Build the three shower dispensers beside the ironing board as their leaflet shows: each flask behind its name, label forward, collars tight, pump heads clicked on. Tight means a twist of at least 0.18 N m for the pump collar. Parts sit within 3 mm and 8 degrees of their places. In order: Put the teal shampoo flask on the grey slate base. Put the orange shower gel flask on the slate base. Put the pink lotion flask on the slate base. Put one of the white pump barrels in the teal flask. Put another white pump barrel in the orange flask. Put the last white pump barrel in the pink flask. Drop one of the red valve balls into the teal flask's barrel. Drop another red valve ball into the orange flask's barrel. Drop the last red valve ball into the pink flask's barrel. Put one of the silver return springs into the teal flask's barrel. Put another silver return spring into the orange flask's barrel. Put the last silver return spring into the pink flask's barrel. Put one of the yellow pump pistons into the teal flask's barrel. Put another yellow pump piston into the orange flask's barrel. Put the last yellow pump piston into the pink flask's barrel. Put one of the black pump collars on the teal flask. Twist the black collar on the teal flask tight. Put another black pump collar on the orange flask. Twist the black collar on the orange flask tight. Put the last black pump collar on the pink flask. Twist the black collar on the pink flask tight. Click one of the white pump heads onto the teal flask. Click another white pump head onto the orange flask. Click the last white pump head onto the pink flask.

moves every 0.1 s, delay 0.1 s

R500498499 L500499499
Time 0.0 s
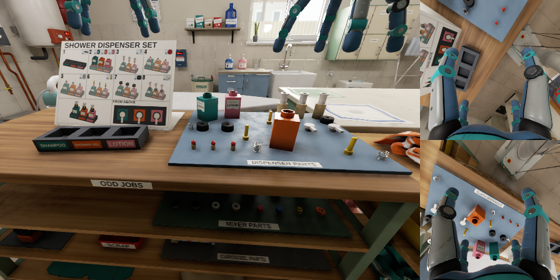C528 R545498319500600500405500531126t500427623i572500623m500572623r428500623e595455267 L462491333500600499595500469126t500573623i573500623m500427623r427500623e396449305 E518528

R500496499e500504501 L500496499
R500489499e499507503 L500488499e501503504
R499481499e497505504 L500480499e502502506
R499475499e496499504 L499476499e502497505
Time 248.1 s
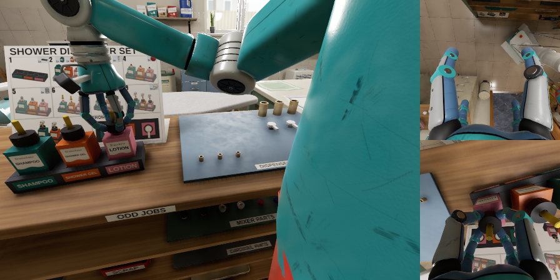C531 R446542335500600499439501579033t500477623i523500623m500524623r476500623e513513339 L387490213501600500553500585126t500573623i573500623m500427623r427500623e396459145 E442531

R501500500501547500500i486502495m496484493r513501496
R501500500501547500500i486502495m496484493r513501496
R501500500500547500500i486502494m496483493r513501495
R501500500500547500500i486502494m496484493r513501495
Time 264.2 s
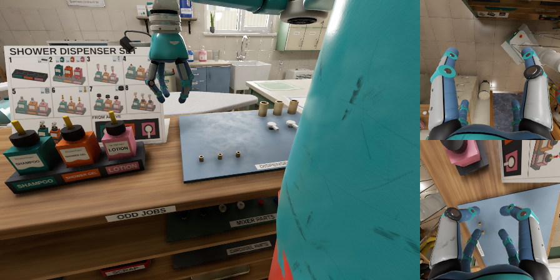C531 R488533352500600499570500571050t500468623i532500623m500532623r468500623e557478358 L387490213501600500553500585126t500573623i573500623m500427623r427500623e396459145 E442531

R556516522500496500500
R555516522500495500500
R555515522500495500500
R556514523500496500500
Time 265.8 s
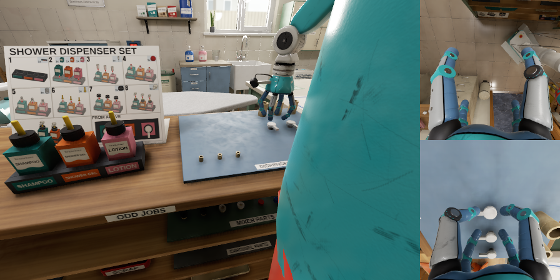C531 R555555381500600500558501581050t500468623i532500623m500532623r468500623e585446343 L387490213501600500553500585126t500573623i573500623m500427623r427500623e396460145 E442531

R500500500t500503500i497500500m500498500r503500500
R499507500500498500500t500502500m500497500
R499516500500497500500t500506499i491500498m500492498r509500498
R500519500t500501500i499500500m500500501r501500500
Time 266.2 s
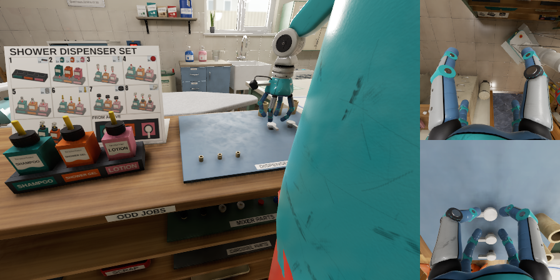C531 R555559381500600499557501583044t500471623i528500623m500529622r472500623e585450344 L387490213501600500553500585126t500573623i573500623m500427623r427500623e396460145 E442531

R501517500t500504499i494500499m500495499r505500499
R501510499t500499501i502500501m500501501r498500501
hold
hold
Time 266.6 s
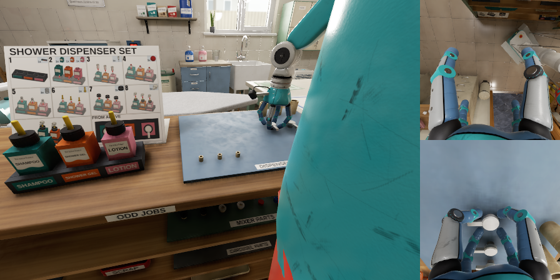C531 R555564381500600499556501583042t500472623i527500623m500528623r472500623e586454346 L387490213501600500553500585126t500573623i573500623m500427623r427500623e396460145 E442531

Rt500503500i497500500m500498500r502500500
R500498500t500505500i496500500m500496500r504500500
R500498501t500505500i495500500r504500500
Rt500505500i496500500m500496500r504500500
R500499500t500505500i495500500m500496500r504500500
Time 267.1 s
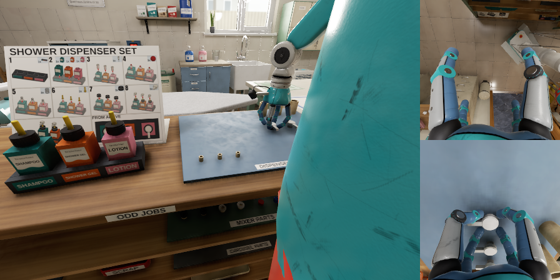C531 R555563381500600500556500583033t500478623i523500623m500524623r476500623e586454346 L387490213501600500553500585126t500573623i573500623m500427623r427500623e396460145 E442531

Rt500505500i495500500m500496500r504500500
Rt500505500i495500500m500496500r504500500
Rt500500499i499500500m500496500r502500500
Rt500504498i494500498m500495498r505500498
Rt500509496i488500495m500489495r512500495
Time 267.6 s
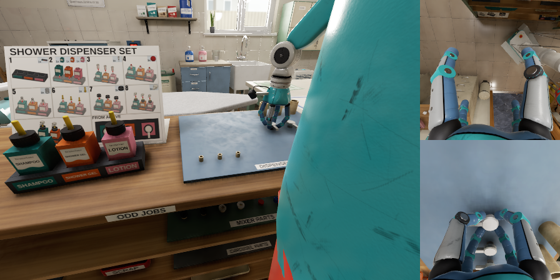C531 R555563381500600500556500583027t500480624i520500624m500521624r479500623e586454346 L387490213501600500553500585126t500573623i573500623m500427623r427500623e396460145 E442531

R500498499t500513494i483500491m500484492r517500492
R498488498
R493475497i485500492
R480469492
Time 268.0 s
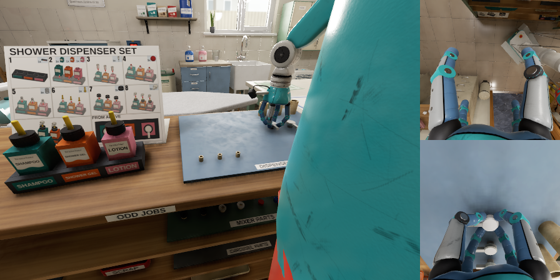C531 R553558380500600500556500583024t500482623i518500622m500520623r480500623e585450344 L387490213501600500553500585126t500573623i573500623m500427623r427500623e396459145 E442531

R465469486500499500500
R453474481
R447480479500499500500
R445484478500499500500
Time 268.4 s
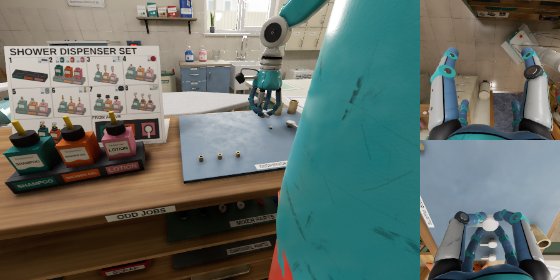C531 R538549374500600500555500583024t500482623i518500622m500520623r480500623e584449345 L387490213501600500553500585126t500573623i573500623m500427623r427500623e396459145 E442531

R444484478500499500500
R444483478500499500500
R444483479500499500500
R445482478500499500500
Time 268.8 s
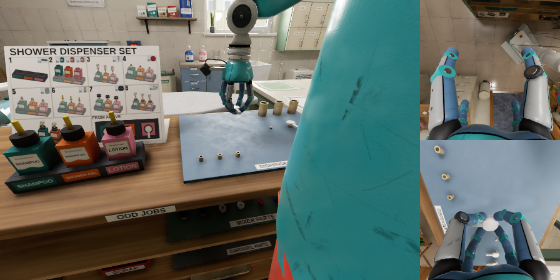C531 R510541363500600500554500584024t500482623i518500622m500520623r480500623e578466352 L387490213501600500553500585126t500573623i573500623m500427623r427500623e396460145 E442531

R445482478500498500500
R445482478
R445482478500499501500
R445482478500498501500e442518506
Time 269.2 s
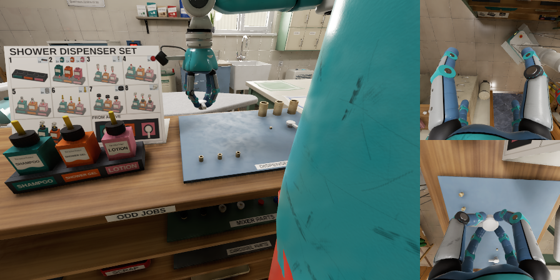C531 R489534355500600500552500585024t500482623i518500622m500520623r480500623e558481358 L387490213501600500553500585126t500573623i573500623m500427623r427500623e396459145 E442531

R445482478e439511502
R444483477500499500500
R444484477500498500500t500510495i486500493m499484492
R444487477
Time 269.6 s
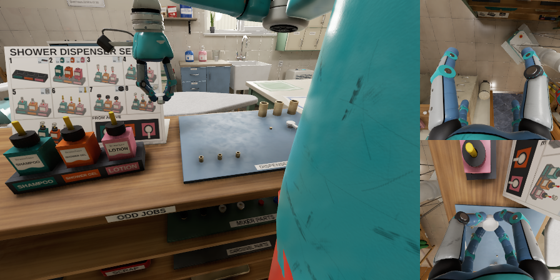C531 R464528345500600500550500587024t500482623i518500622m500520623r480500623e531485357 L387491213501600500553500585126t500573623i573500623m500427623r427500623e396460145 E442531

R444491477
R443494477500499501500
R443495477500498501500
R443495477m499484492r517500492
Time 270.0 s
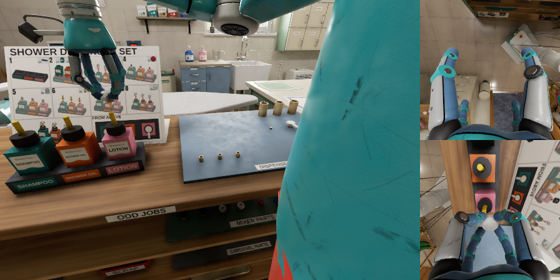C531 R439525336500600499548500588024t500482623i518500622m500520623r480500623e506484347 L387491213501600500553500585126t500573623i573500623m500427623r427500623e396460145 E442531

R443495477501499501500m499484492
R446496478501499501500m499484492
R451498479500499500500m499484492
R463504484m498484492
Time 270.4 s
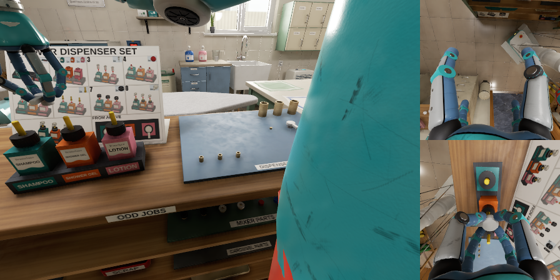C531 R415523326500600500547500588024t500482623i518500622m500520623r480500623e484479329 L387491213501600500553500585126t500573623i573500623m500427623r427500623e396460145 E442531

R476509490500499501500m498484492
R489507497m498484492
R497502499m498484492
Rm498484492
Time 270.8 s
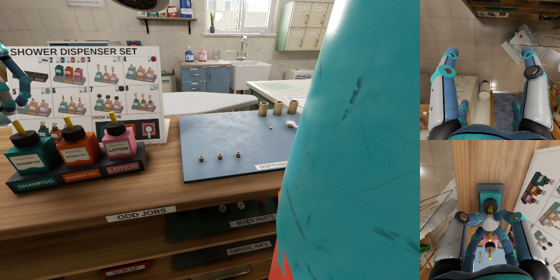C531 R405526322500600500546500589024t500482623i518500622m500520623r480500623e478478320 L387491213501600500553500585126t500573623i573500623m500427623r427500623e396460145 E442531

Rm498484492
Rt500512495i484501492m498482491r519501490
R501500500t500518490i475500485m498473484r528500483
R501502500500499500500t500520488i472500482m498471481r530500480
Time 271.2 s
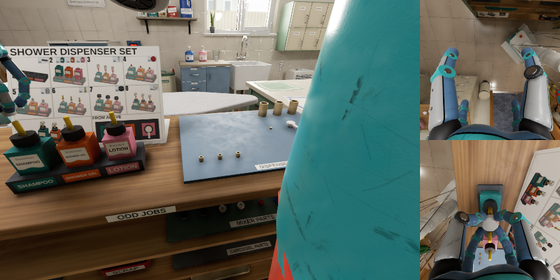C531 R405527322500600500546500589024t500482623i518500622m500520622r480500623e478478320 L387491213501600500553500585126t500573623i573500623m500427623r427500623e396460145 E442531

R501504499m498470481
R500504499500499500500m498470480
R500504499m498470481
R501504499m498470481
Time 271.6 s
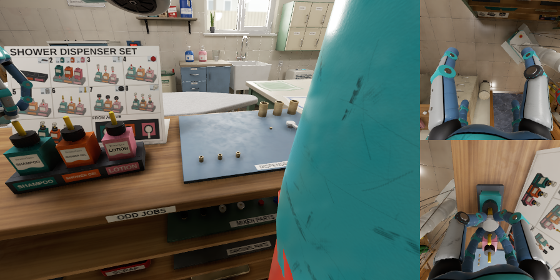C531 R405529322500600500545500589023t500483622i517500622m500520622r480500622e477479319 L387491213501600500553500585126t500573623i573500623m500427623r427500623e396460145 E442531

R501504499i473501482m498470481
R501503500i473501482m498470481r530501481
R501504500i473501482m498470480
R501504499i473501482m498470480r530501480
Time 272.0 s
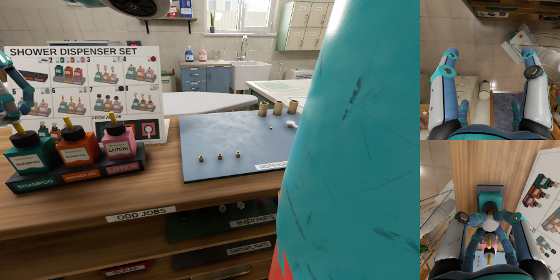C531 R405531322500600500545500589023t500483622i517500622m500520622r480500622e478480319 L387491213501600500553500585126t500573623i573500623m500427623r427500623e396460145 E442531

R501504499i473501482m498470480r530501480
R501503500i473501482m498470480r530501480
R501503500i473501483m498470481r530501481
R501498500i473501483m498471481r530501481
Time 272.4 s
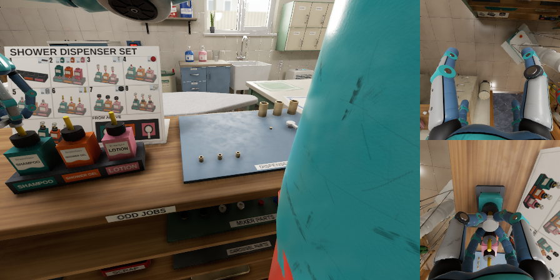C531 R405533322500600500545500590023t500483622i517500622m500520622r480500622e477481319 L387491213501600500553500585126t500573623i573500623m500427623r427500623e396460145 E442531

R501498500t500519489i473501483m498471481r530501481
Ri473501483m498470481r530501481
Ri473501483m498470481r530501481
Ri473501483m498470481r530501481
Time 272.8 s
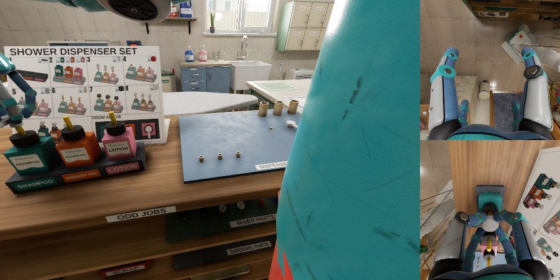C531 R405532322500600500545500590023t500483622i517500622m500520622r480500622e478481319 L387491213501600500553500585126t500573623i573500623m500427623r427500623e396460145 E442531

Ri473501483m498470481r530501481
R501500500i473501483m498470481r530501481
R501502500i473501483m497470481r530501481
R501504499i473501483m497471481r530501481
R501507499i473501483m497471481r530501481
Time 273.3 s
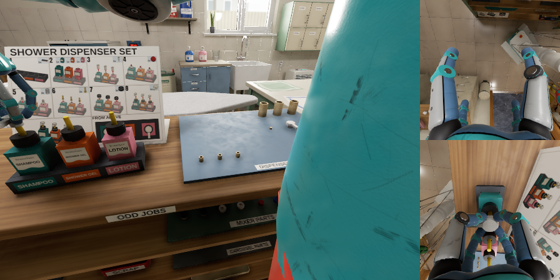C531 R405533322500600500545500590023t500483622i517500622m500520622r480500622e477481319 L387491213501600500553500585126t500573623i573500623m500427623r427500623e396460145 E442531

R501509500i473501483m497471481r530501480
R501511500i473501483m497471481r530501481
R501513500i473501483m497471482r530501481
R501514500t500520488i472500482r529500483
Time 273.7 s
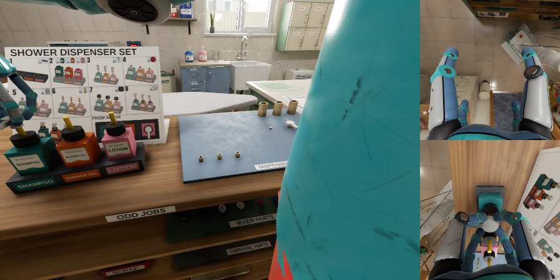C531 R404533322499600500545500590023t500483622i517500622m500520622r480500622e477481319 L387491213501600500553500585126t500573623i573500623m500427623r427500623e396460146 E442531

R501517501
R500499501
R501499500500500499500
hold
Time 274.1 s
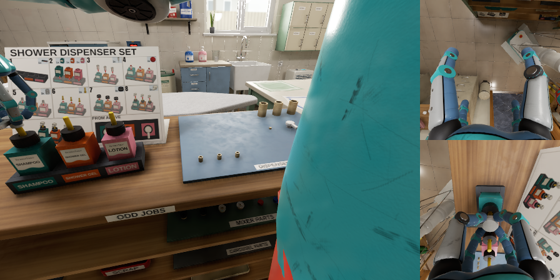C531 R405533322500600500544500590023t500483622i517500622m500520622r480500622e478481319 L387491213501600500553500585126t500573623i573500623m500427623r427500623e397460145 E442531

hold
hold
hold
hold
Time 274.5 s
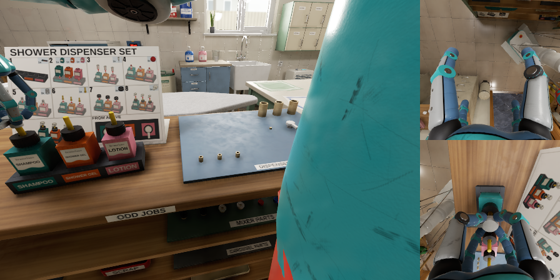C531 R405533322500600500544500590023t500483622i517500622m500520622r480500622e477481319 L387491213501600500553500585126t500573623i573500623m500427623r427500623e396460145 E442531

R501501500
R501499500
hold
hold
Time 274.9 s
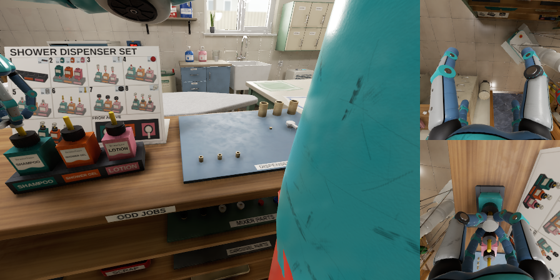C531 R405533322500600500544500590023t500483622i517500622m500520622r480500622e477481319 L387491213501600500553500585126t500573623i573500623m500427623r427500623e396460145 E442531

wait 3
Rr530500481
hold
Rt500517490i476500485m500475486r526500485
Rt500507496i489500495m500489495r512500495
Rt500499500i501500500m500501500r500500501
Rt500498500i501500500m500502500r498500500
R501499500t500498500i502500500m500502500r497500500
